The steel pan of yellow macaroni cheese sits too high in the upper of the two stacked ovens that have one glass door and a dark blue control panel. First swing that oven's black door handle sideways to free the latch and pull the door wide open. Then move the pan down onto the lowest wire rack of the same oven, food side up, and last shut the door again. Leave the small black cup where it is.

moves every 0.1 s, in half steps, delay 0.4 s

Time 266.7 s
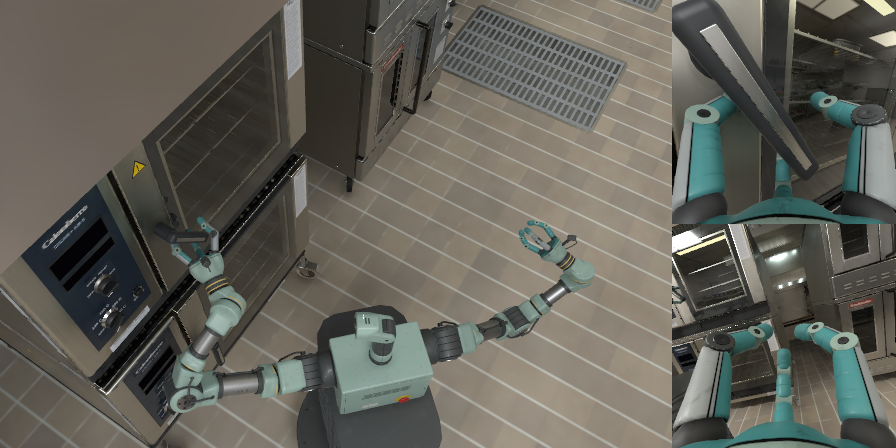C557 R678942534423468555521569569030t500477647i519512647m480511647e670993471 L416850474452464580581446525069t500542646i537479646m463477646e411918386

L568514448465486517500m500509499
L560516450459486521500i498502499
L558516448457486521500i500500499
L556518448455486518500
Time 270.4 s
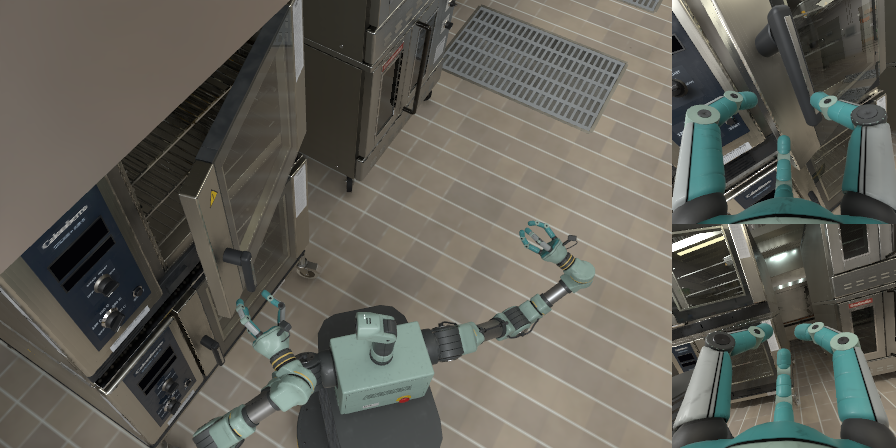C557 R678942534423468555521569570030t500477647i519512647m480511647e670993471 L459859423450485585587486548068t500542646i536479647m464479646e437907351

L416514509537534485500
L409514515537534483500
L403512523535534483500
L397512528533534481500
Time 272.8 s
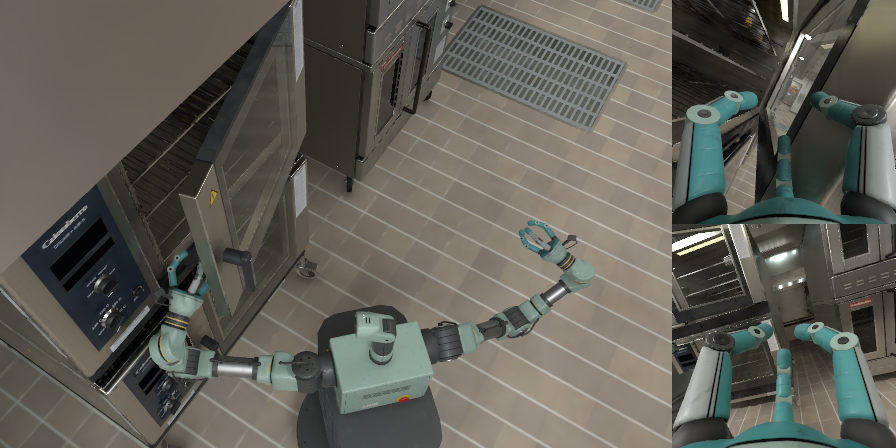C557 R678942534423468555521569569030t500477647i519512647m480511647e670994471 L424859455530468590541419457068t500542646i536479647m464479646e402946416

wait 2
L516494505494506498500e502486508
L534490513488510496500
L553486524482516493500
L571482529478518491500
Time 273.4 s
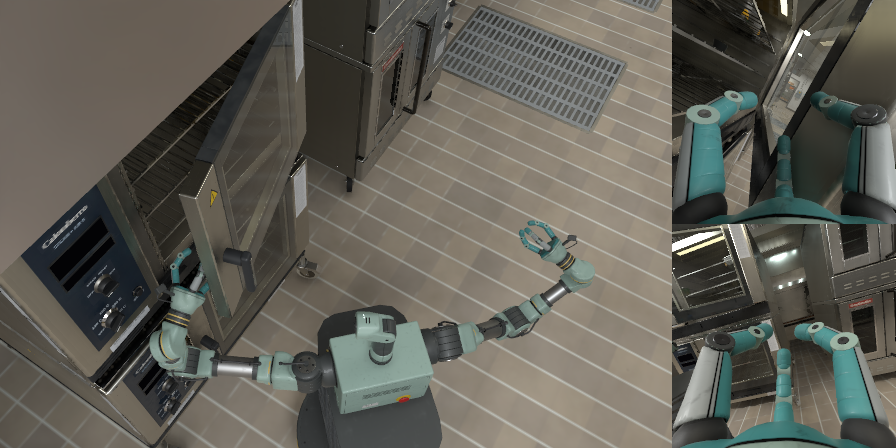C557 R678942534423468555521569570030t500477647i519512647m480511647e670993471 L425858456531469590539418458068t500542646i536479647m464479646e402945416

L585480533474520491500m499501500
L599480533472522491500
L615478536470522491500m498502500e524424567
L627478534470520491500
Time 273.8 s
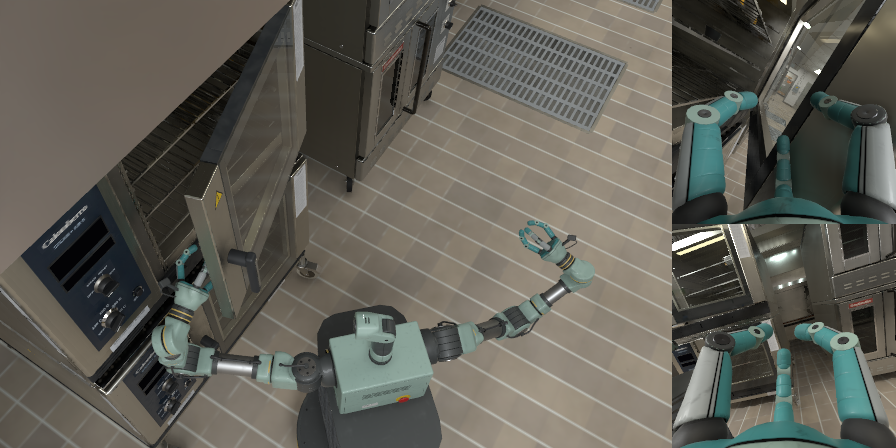C557 R678942534423468555521569569030t500477647i519512647m480511647e670994471 L430857458536474590535415461068t500542646i536479647m464478646e403942417

L637480535470518491500
L643480535470516491500
L643484539472512491500
L641488543474510493500m498501501
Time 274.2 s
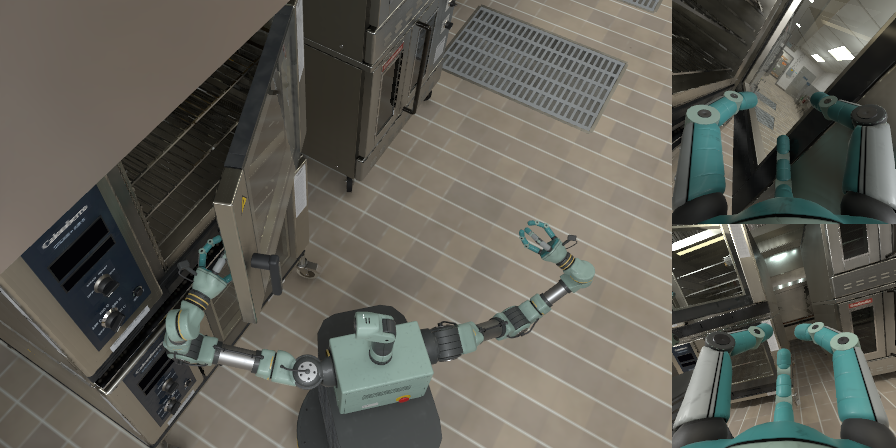C557 R678942534423468555521569570030t500477647i519512647m480511647e670994471 L446855464546486588526408472067t500542646i536479647m465478646e405932424

L638494549478506493500e561430578
L634500555480504493500m500499500
L630506561482502493500
L626512566484500493500
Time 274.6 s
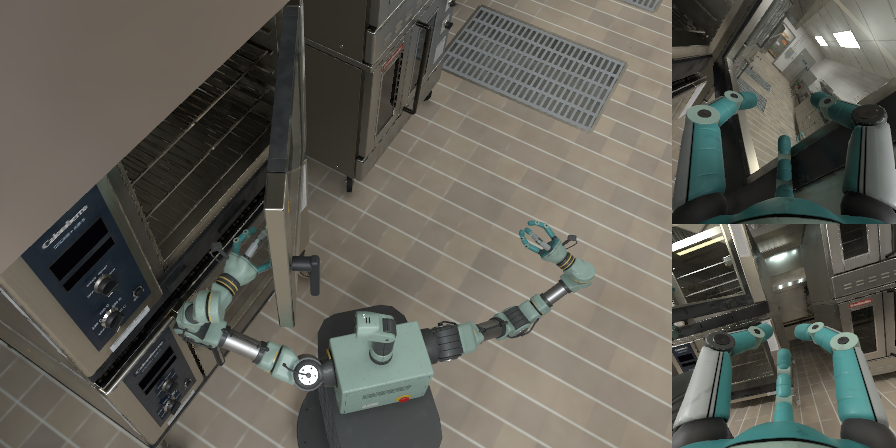C557 R678942534423468555521569569030t500477647i519512647m480511647e670993471 L469853471553498585520403486068t500542646i536479647m463480646e411918435

L621520574490496494500
L615526580494492494500m501500500
L607532586498490496500e565488576
L599536590500488496500
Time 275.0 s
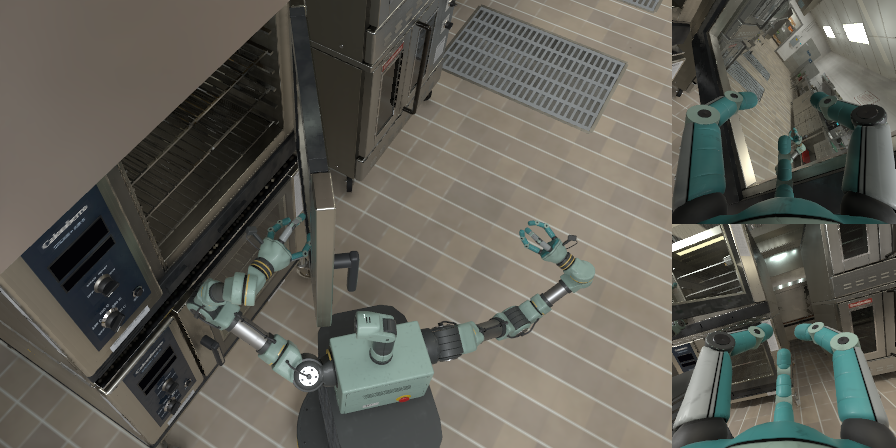C557 R679942534423468555521569569030t500477647i519512647m480511647e670993471 L491853480555506584517401497068t500542646i536479647m463479647e421907447

L591540589502486496500
L587540589504486494500
L585540587504486496500m495499501
L583538585504486496500m494498501
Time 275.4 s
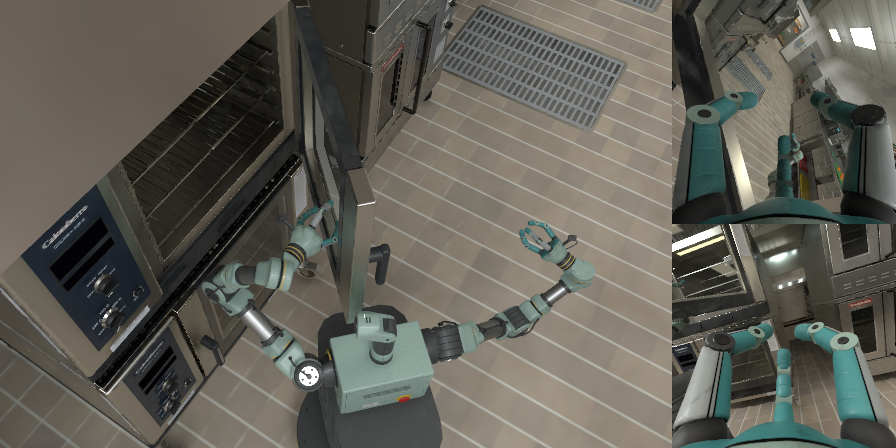C557 R679942534423468555521569569030t500477647i519512647m480511647e670993471 L509858493551508585514401501068t500542646i536479647m464479647e432902458

L579536581504486496500
L577534577506486496500m495498501e559494538
L573534575506486496500e553484524
L572532573506488496500m501500500e552474514
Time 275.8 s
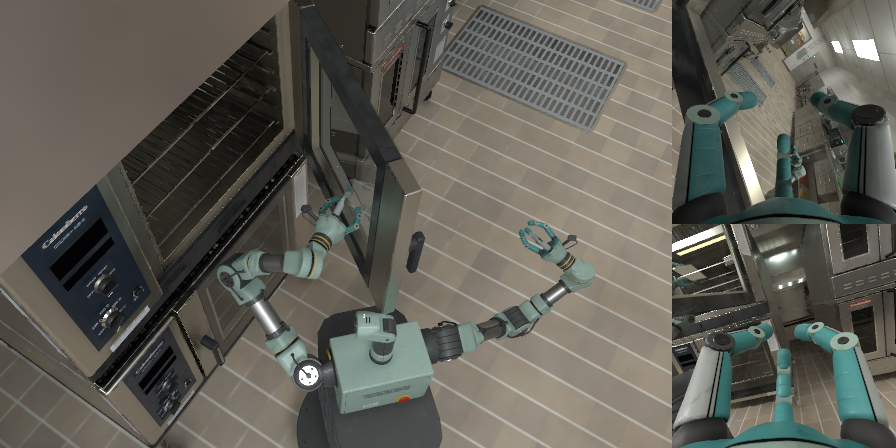C557 R679942534423468555521569569030t500477647i519512647m480511647e670993471 L523864508545506589511401501066t500542646i536479647m466480646e442902469

L570530570504488496500e552470508
L568530568504490498500e556468506
L566528564504490498500m501501500e560466504
L562526562504490498500e562466502
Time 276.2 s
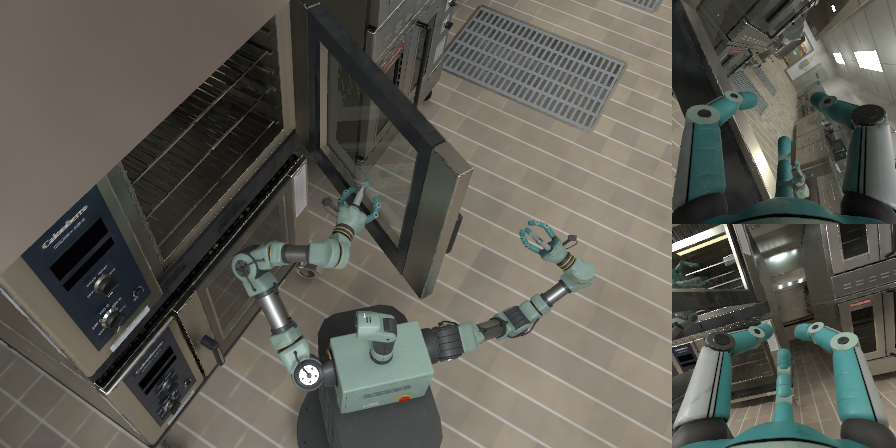C557 R679942534423468555521569569030t500477647i519512647m480511647e670994471 L536870521538503593510400499070t500542646i536479647m461478647e451901475

L558524556504490498500e564468502
L552522552502492498500e562472502
L546522546502492498500e558478502
L543522544502494500500e556480502
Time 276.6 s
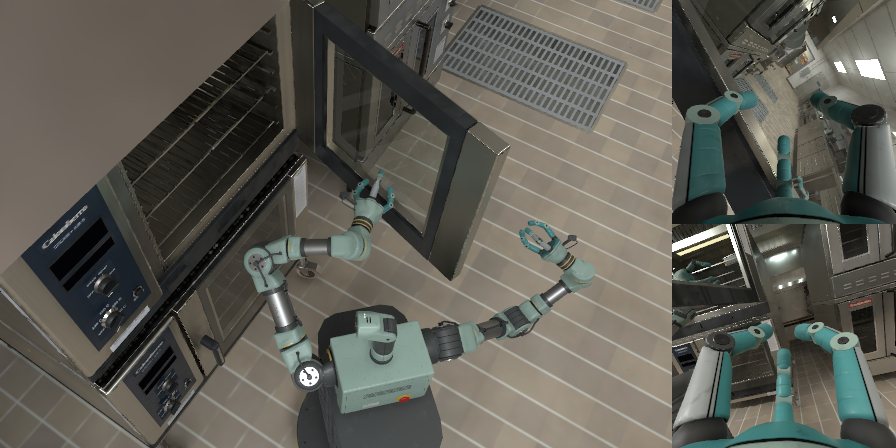C557 R679942534423468555521569569030t500477647i519512647m480511647e670994471 L547875533532501595508400498068t500542646i536479647m464479647e460895476

L539524541502494500500m499494500e556482502
L539526541502494502500m500488500e558484502
L539528539502494502500m499485500e558486500
L537530537502494504500m498481501e558488500
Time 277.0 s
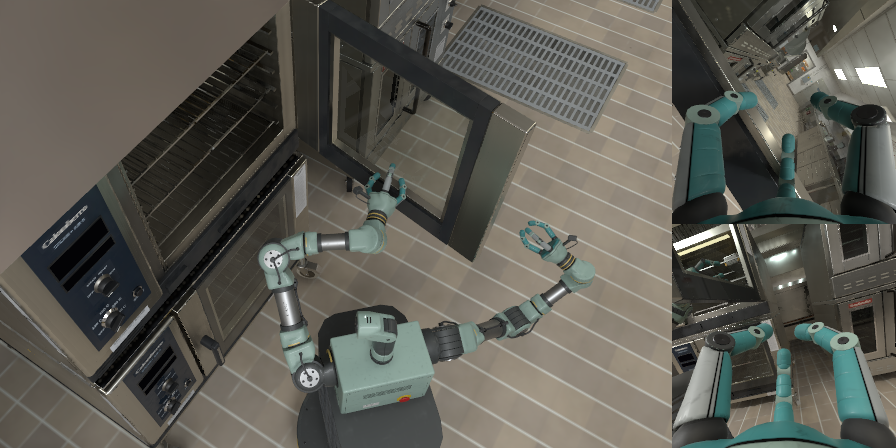C557 R679942534423468555521569570030t500477647i519512647m480511647e670994471 L556878541527498596506400497066t500542646i536479647m464487647e470890476

L533530533m497478501e552490500
L529532529500496506500m495475501e546494502
L525532527500496506500m493472501e542496503
L525532525502496506500m492470501e542498503
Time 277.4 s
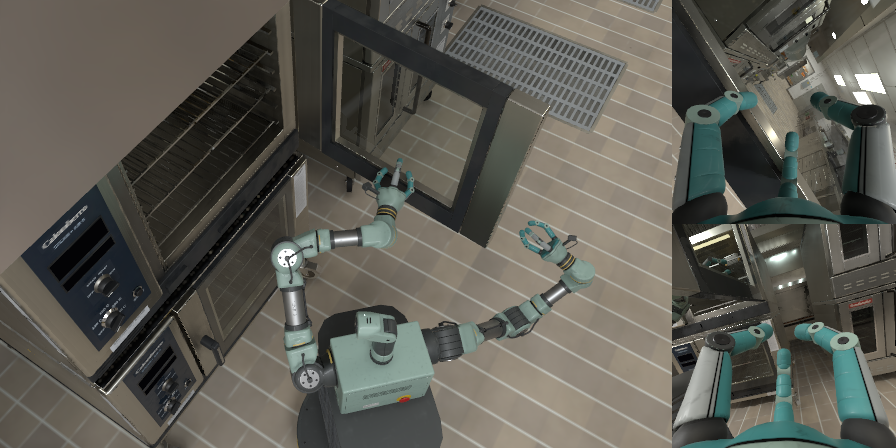C557 R679942534423468555521569570030t500477647i519512647m480511647e670994471 L562879548524497597504400495063t500542646i536479647m466493645e478887475

L523530523m491468501e540500503
L525524527502496506500m488474501e542500501
L521516521m491479500e540498499
L519506517502496502500m497498500e540498499
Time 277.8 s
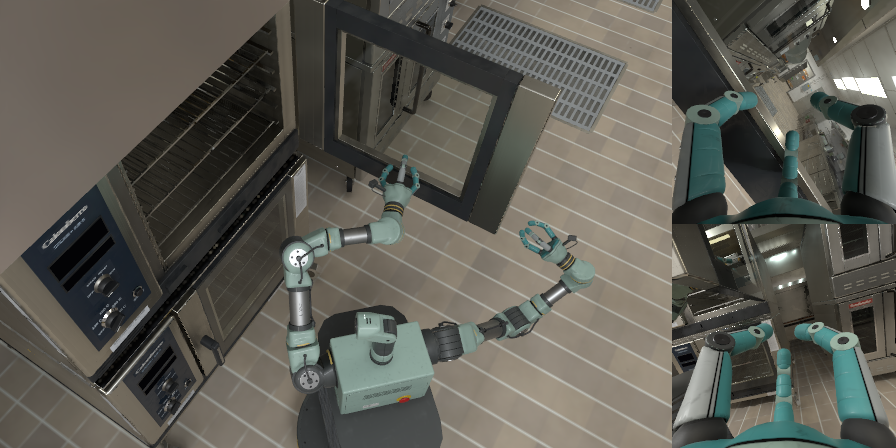C557 R678942534423468555521569570030t500477647i519512647m480511647e670994471 L566881552522496598503400496062t500542646i536479647m468491645e486885475

L517502515502496500500m505511501e540500499
L519504515502496500500m507514501e542502501
L519508519502496500500m505512500e542504501
L521508519e542504501
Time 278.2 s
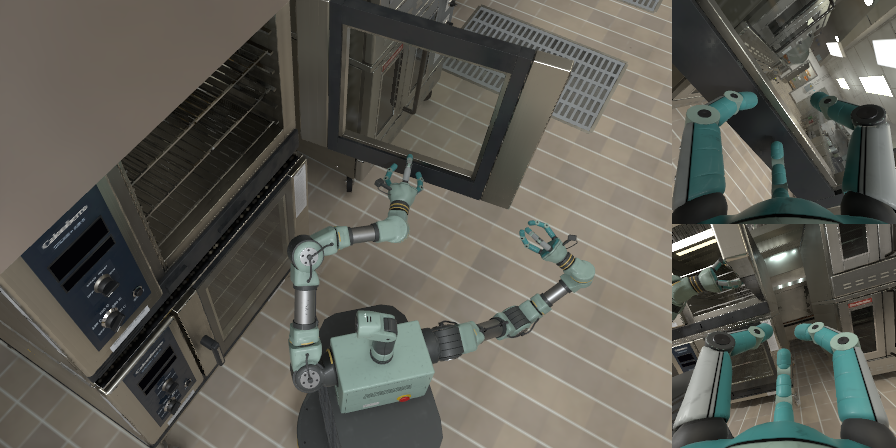C557 R679942534423468555521569569030t500477647i519512647m480511647e670994471 L571885557520496598506400495078t500542646i536479647m458462646e492884475

L519508519502496500500e542504501
L519504517e540506501
L512502510
hold
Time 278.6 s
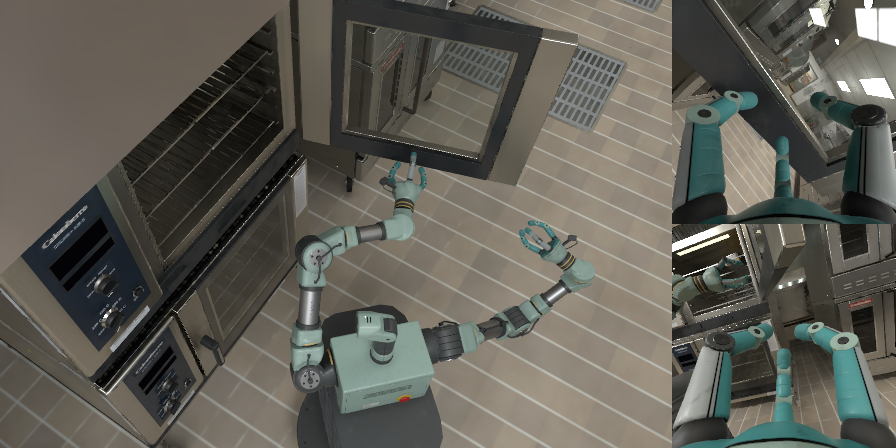C557 R679942534423468555521569569030t500477647i519512647m480511647e670994471 L574887560518495598506400494069t500542647i536479647m463477647e497884474

hold
hold
hold
hold
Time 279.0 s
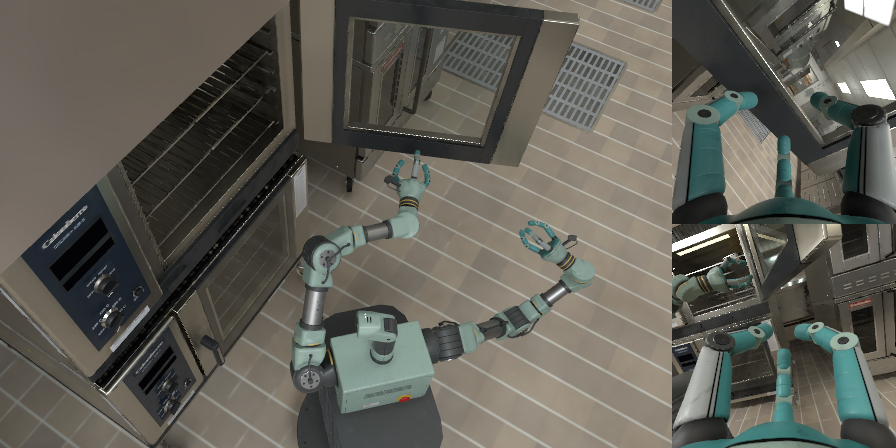C557 R679942534423468555521569569030t500477647i519512647m480511647e670994471 L577888563517495598506400494068t500542647i536479647m464479646e503884474

hold
L468496499498496498500
L434494500496492498500
L394492500494488496500
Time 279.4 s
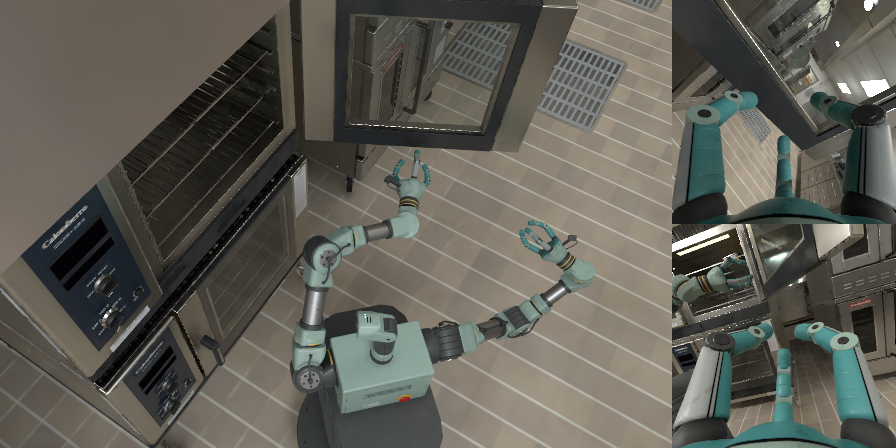C557 R679942534423468555521569570030t500477647i519512647m480511647e670994471 L577888563517495598506400494068t500542647i536479647m464479646e504884474

L372492502492486496500
L360492499490484494500e411484479
L356492499490482494500e411484475
L354490495490482494500e413486471
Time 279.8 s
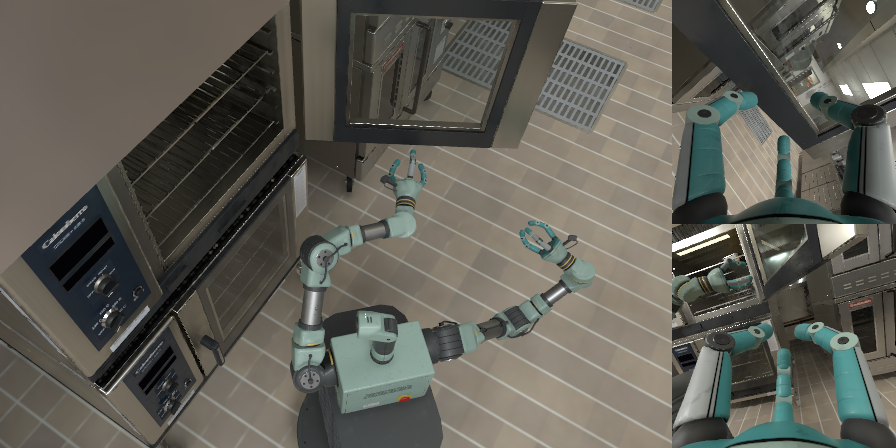C557 R679942534423468555521569569030t500477647i519512647m480511647e670994471 L572888563514496599506400495068t500542647i536479647m464479646e501884474

L352492495490480494500
L352490493490480494500
R498496498 L352492491490480494500
L354490489490480494500
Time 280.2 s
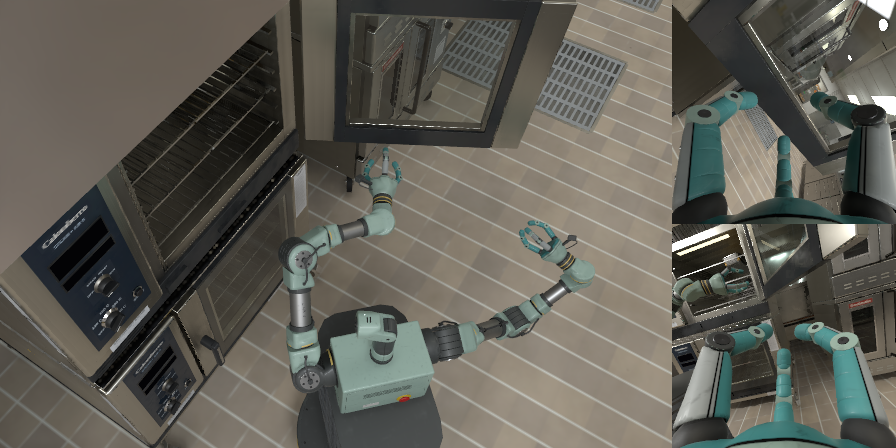C557 R679942534423468555521569570030t500477647i519512647m480511647e670994471 L549887564506500600503400500068t500542647i536479647m464479646e486881471

L354490487490480492500e423500461
L354488485490478492500
L355488481490478492500
L355490479488478490500
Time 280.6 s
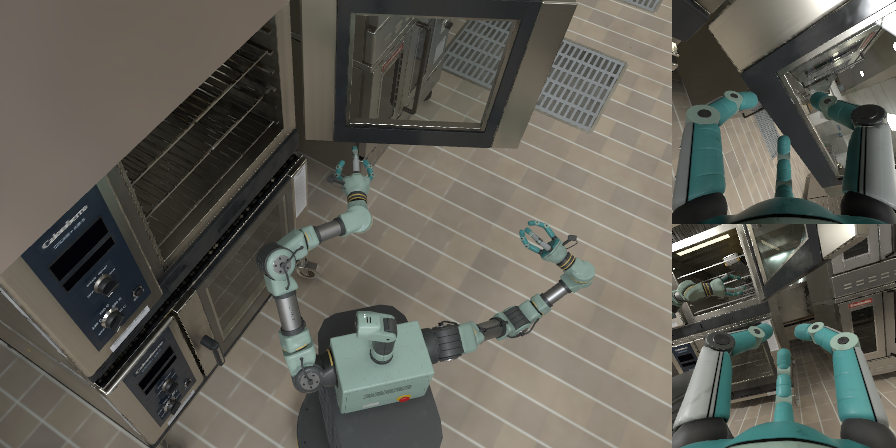C557 R679942534423468555521569569030t500477647i519512647m480511647e670994471 L526886563495506600499400506068t500542647i536479647m464479646e472880465

L355490477490478490500
L355488475490476490500e440508456
L357488471490476490500e446506454
L359488467490476490500e452506454
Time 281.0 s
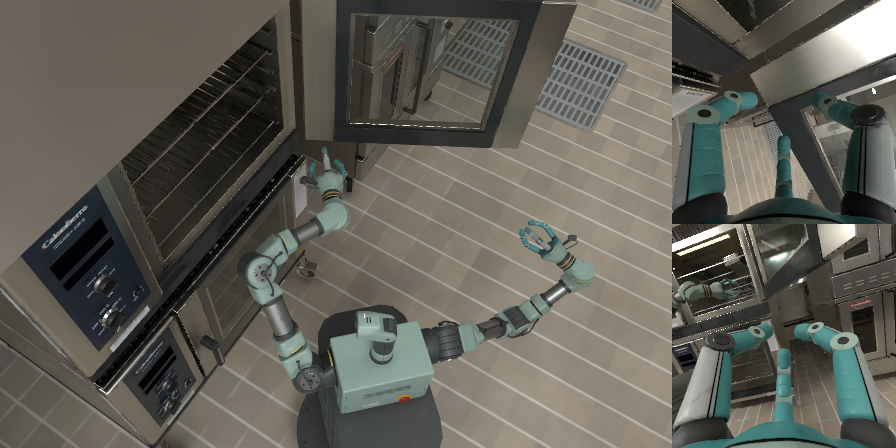C557 R679942534423468555521569570030t500477647i519512647m480511647e670993471 L502885561484511598494401511068t500542647i536479647m464479646e459880459

L359488463490476488500
L365488463492476488500
L375488464492476490500
L399490466494480492500
